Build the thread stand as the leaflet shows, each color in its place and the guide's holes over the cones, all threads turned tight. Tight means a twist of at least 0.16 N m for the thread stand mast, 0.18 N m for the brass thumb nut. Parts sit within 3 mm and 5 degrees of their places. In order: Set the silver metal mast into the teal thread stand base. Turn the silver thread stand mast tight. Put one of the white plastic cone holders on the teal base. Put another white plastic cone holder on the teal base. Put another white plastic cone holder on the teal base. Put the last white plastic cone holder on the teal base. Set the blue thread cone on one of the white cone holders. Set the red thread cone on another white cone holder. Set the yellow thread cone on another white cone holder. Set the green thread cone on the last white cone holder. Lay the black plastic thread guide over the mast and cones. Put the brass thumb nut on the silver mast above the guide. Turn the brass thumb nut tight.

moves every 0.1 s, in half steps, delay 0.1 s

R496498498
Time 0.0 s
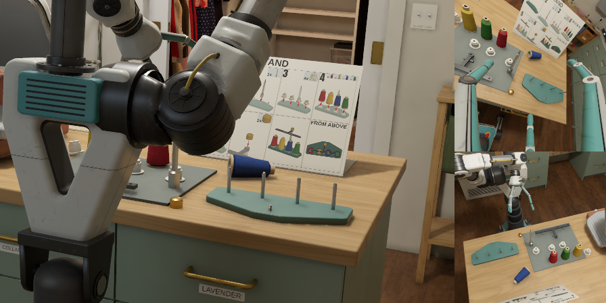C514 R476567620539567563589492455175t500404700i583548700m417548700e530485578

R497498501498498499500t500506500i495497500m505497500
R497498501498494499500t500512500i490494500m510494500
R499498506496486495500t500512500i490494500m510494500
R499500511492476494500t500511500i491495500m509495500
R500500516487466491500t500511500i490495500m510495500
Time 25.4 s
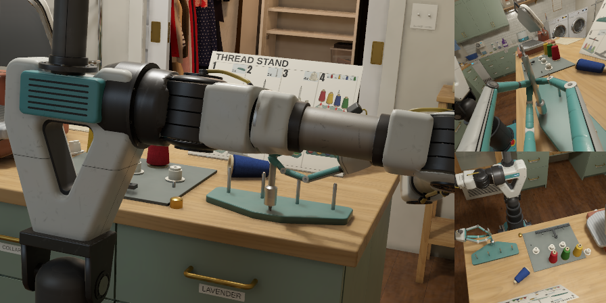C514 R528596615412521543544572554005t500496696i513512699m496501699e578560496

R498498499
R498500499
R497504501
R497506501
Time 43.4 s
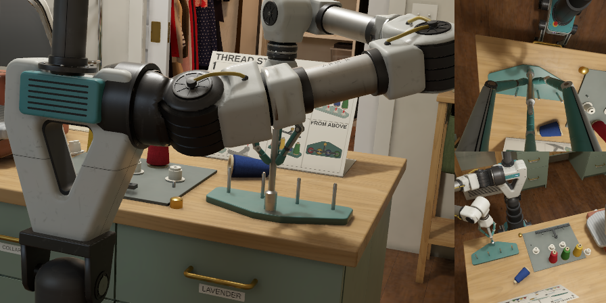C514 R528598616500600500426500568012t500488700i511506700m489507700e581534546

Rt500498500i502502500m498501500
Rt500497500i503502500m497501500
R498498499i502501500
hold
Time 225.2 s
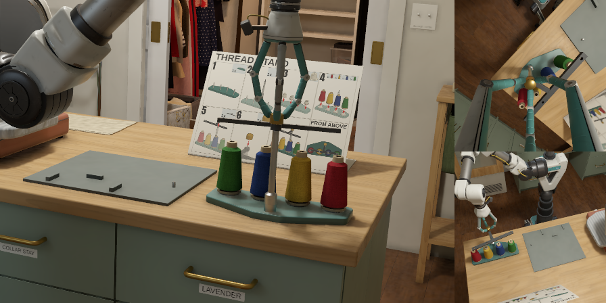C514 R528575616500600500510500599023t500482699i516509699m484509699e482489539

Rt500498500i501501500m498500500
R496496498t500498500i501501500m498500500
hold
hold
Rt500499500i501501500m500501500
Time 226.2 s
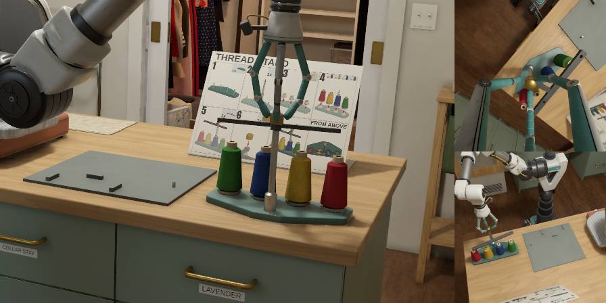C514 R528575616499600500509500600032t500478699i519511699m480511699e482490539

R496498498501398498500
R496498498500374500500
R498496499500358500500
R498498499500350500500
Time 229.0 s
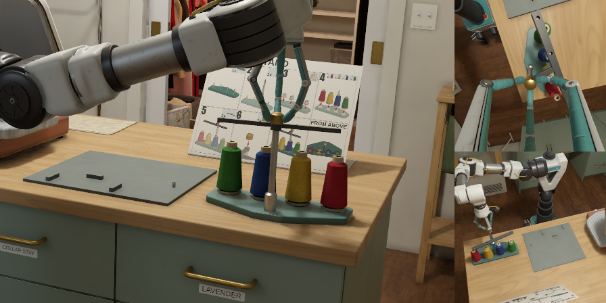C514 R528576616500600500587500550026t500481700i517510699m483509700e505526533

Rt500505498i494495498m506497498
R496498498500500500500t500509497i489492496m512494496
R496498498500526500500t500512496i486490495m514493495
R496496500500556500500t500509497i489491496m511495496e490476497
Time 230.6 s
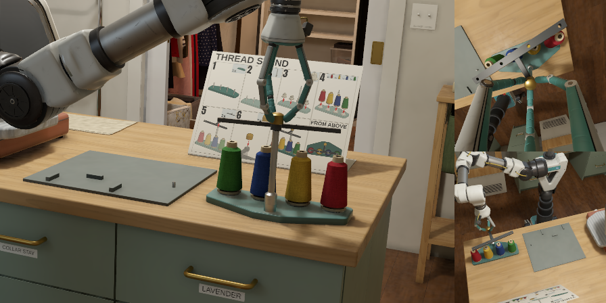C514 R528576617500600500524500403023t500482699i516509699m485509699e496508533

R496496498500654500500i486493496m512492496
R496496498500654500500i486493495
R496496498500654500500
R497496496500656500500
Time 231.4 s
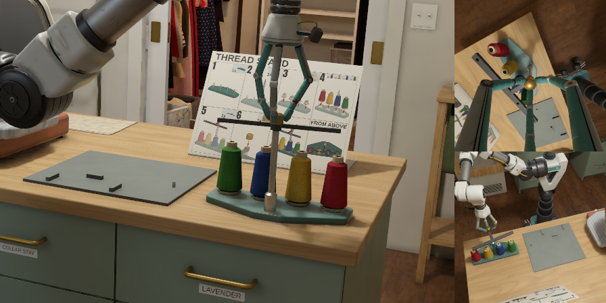C514 R528576617500600500401500484023t500482699i515509699m484508699e486494537

R496496498500654500500e508508502
R496496498500654500500e506506501
R496496498500656500500e508508502
R496496498500656500500e503502504
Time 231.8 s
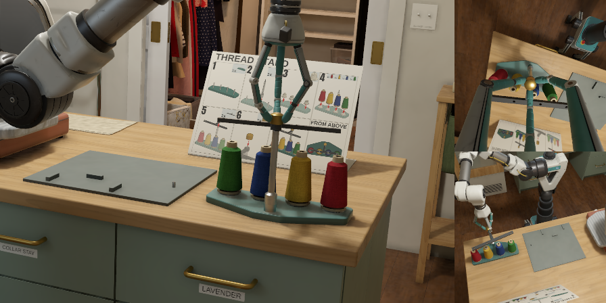C514 R528576617500600500421500561023t500482699i515509699m484508699e486494536

R496496498500656500500e502500505
R496496498500652500500
R496496498500636500500
R496496498500614500500t500508498i491494497m510494497
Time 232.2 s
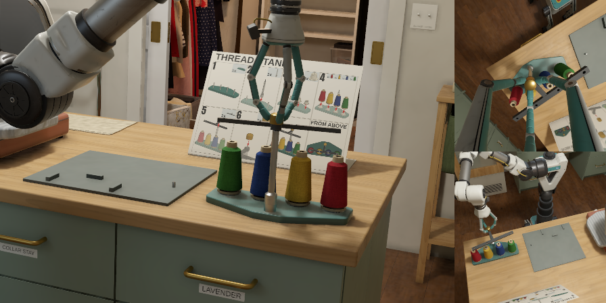C514 R528576616500600500492500600023t500483699i515510699m485509699e486493537

R496494498500576500500t500503499i497498499m503498499
Rt500499500i500501500m499500500
Rt500499500i501501500
Rt500498500i501501500m498500500
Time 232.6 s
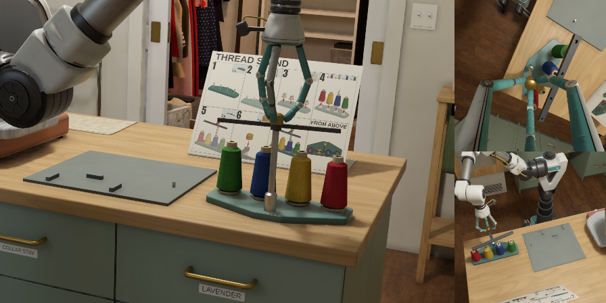C514 R528576616500600500540500591025t500482699i517510699m484510700e481488540

Rt500498500i501501500m498500500
Rt500498500i501501500m498501500
Rt500498500
Rm499501500
R496496498500496500500i501500500
R496498498500474500500
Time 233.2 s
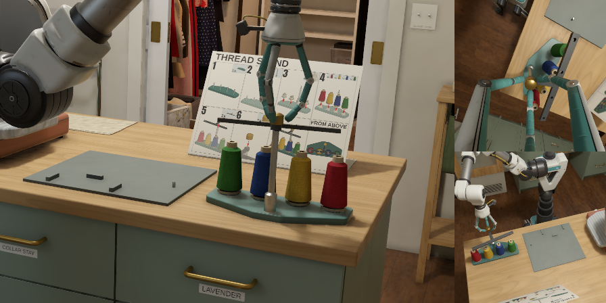C514 R528576616500600500542500591031t500478699i519512699m481511700e481488540

R496498498500444500500e529532484
R496498498500406500500
R498498499501376498500
R498498499500358500500
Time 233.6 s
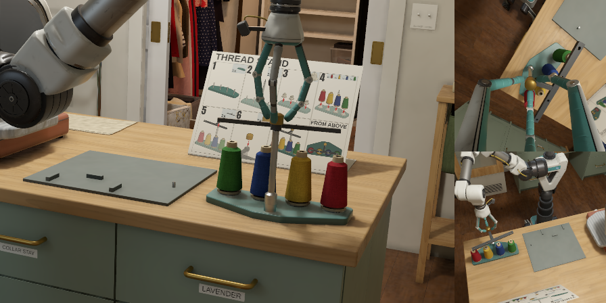C514 R528576616500600500521500598032t500478699i519511700m481511700e484491538

R498498499500350500500
R496498498500348500500
R496498498500348500500
R496498498500346500500
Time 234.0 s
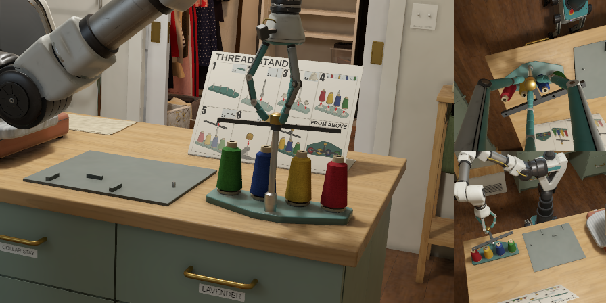C514 R528576616500600500446500584032t500478699i520511700m481511700e490500534

R496496500500346500500
R496496500500346500500
R496496500501346498500
R496496498501346498500
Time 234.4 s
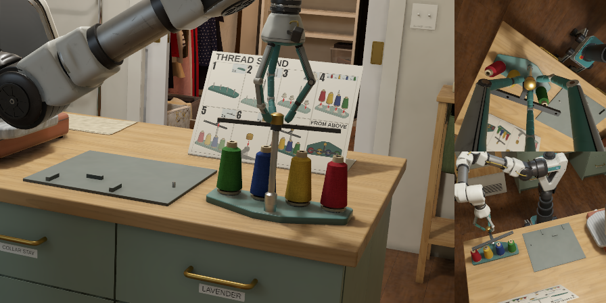C514 R528576616499600500402499518032t500478699i520511700m481511700e496508532

R496498498501346498500
R498498499500346500500
R498498499500346500500
R498496499500346500500
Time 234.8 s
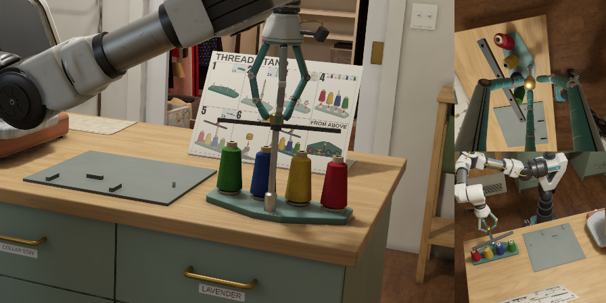C514 R528576616500600500420500440032t500478699i520511700m481511700e500515532

R496498498500346500500
R496498498500346500500
R496498498500346500500
R496496498501346498500e508518502
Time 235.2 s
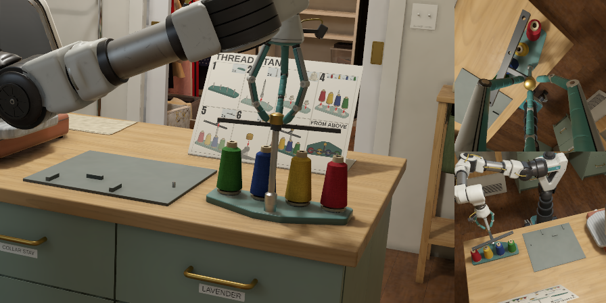C514 R528576616499600500489500401032t500478699i520511700m481511700e503521532

R496496498501346498500
R496496500501344498500
R496496500500344500500e502504501
R498498499500346500500
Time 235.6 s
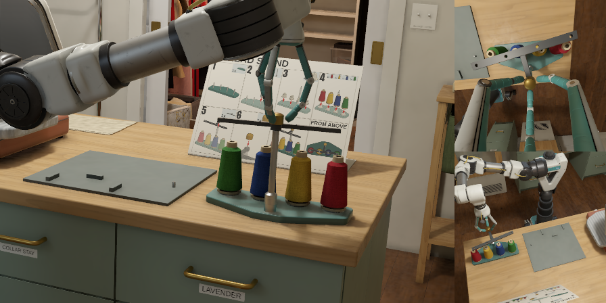C514 R528576616500600500565500424032t500478699i520511700m481511700e504523532

R496496498500346500500e502502501
R496496498500346500500e500500500
R496498498500348500500t500502500i498498500m503498500
R498498499500364500500t500505500i496497500m505497500
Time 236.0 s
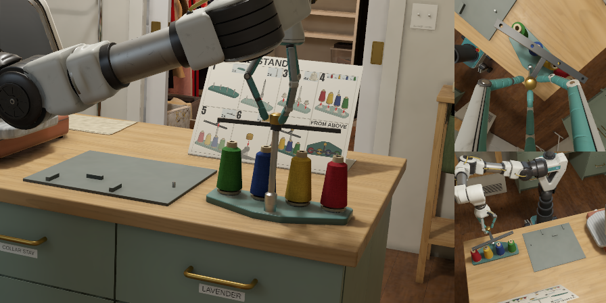C514 R528576616500600500600500497032t500478699i520511700m481511700e504523532

R496498498500386500500i496497500
R498498499500424500500t500505500i495498500m501500500
Rt500503499i496497498m505498498
Rt500507497i491494496m510495496
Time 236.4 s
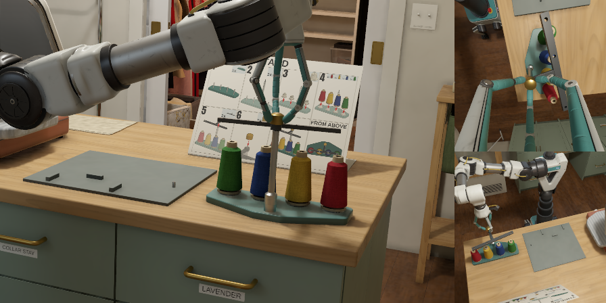C514 R528576616500600500581500558025t500482700i517510700m483509700e505525533

R496496498500500500500t500507497i491493496m512494496
R496496498500526500500
R496494498500556500500t500507498i491494497
R496494498500592500500i490494497
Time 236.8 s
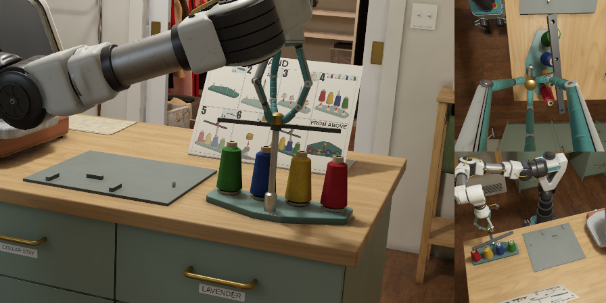C514 R528576616500600500579500561023t500482699i516509699m485508699e505525533

R496494498501620498500t500508498
R496494498501640498500i488495497
R496496500501648498500i488495496m510493497
R496496500500652500500i487495496
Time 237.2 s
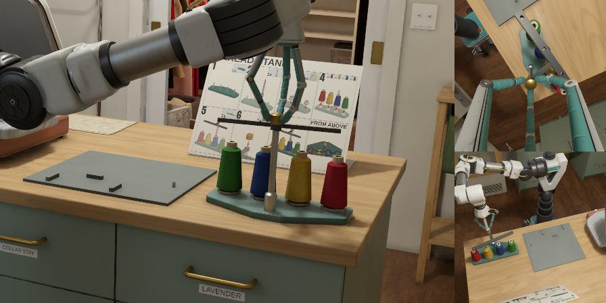C514 R528576616500600500599500511023t500482699i517508700m485509699e503522532

R496496498500652500500m510492496
R496496498500654500500t500509497m511492495
R496496498500654500500
R496496498500654500500e478456504
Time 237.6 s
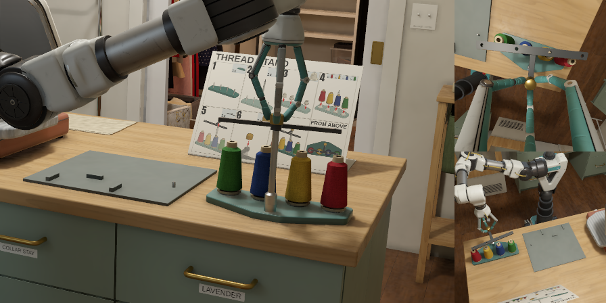C514 R528576616500600500576500436023t500482699i516509699m485508699e501516532

R496496498500652500500i487494495
R496496498500652500500
R496494498500652500500t500510497i486494495m512492495
R496494498500654500500
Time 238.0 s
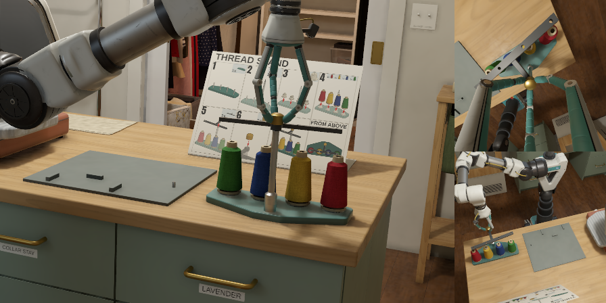C514 R528576617500600500506500400023t500482699i516508699m485508699e497509532

R496494498501654498500m513492495
R496494498501654498500
R496494498501652498500e462446520
R497494496500652500500
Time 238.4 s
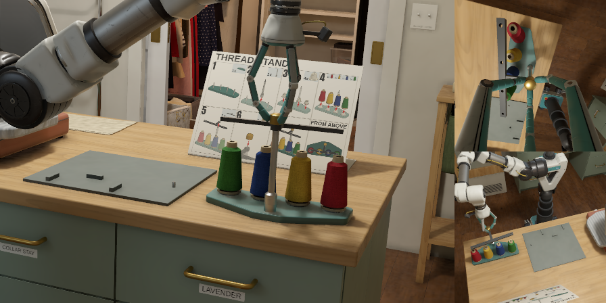C514 R528576617500600500431500428022t500482699i516508699m485508699e491501534

R497494496500652500500e476466519
R496494498500654500500e493490510
R496496498500654500500e506506501
R497496496500654500500e506508501
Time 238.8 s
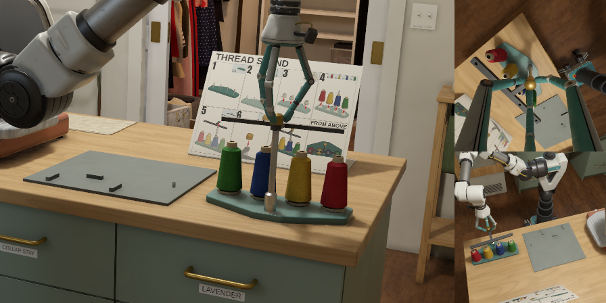C514 R528576617500600500400500500022t500482699i516509699m485508699e486494537

R496494498500652500500e506506501
R496494498500652500500e504504502
R496494498500652500500e503502504
R496496498500654500500e503500504
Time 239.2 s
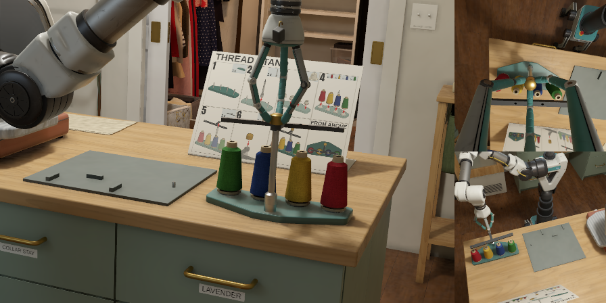C514 R528576617500600500432500573022t500482699i516509699m485508699e486494536

R496496498500650500500
R496496498500636500500e484478517
R496494498500612500500t500508498i490494497m510494497
R496494498500576500500t500503499i497498499m503498499
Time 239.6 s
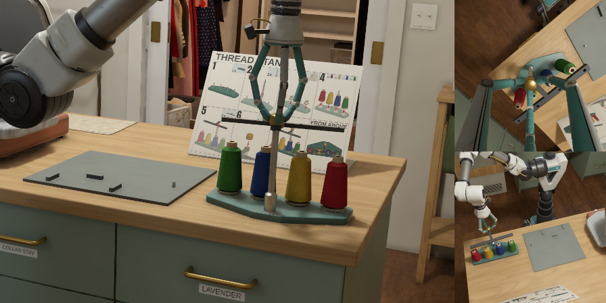C514 R528577616500600500504500600022t500483699i516509699m485508699e484492538

R496492498t500499500i500501500m499500500
Rt500499500i501501500m499500500
Rt500498500i501501500m498500500
Rt500498500i501501500m498500500
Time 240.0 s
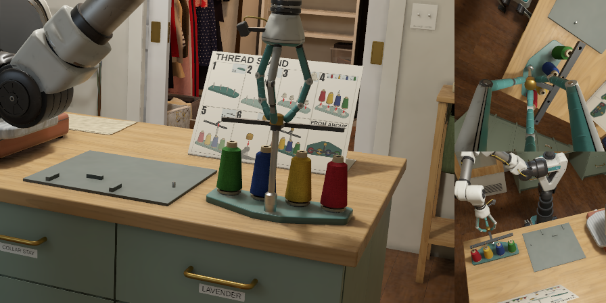C514 R528576616499600500536500593026t500481699i518510700m483510700e482489539

Rt500498500
Rm498501500
Rt500499500i501501500
R496498498500496500500m499501500
R496498498500474500500
R496498498500444500500
